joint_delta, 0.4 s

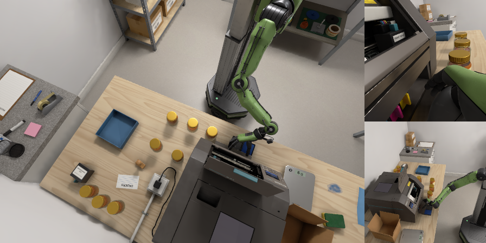R joints 4 51 71 -98 161, 321 -696 74, 20 -63 -75, -95 -32 2, 88, tips 15 -3 125, 22 102 125, 3 97 126, -13 97 122. Torso joints 694. Base. Camera 222 -1058 1172, -23 26 -94, 79 61 -2

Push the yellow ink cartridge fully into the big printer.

R380563648376412508t500491498i500504499m501510499r500510500 B500500500
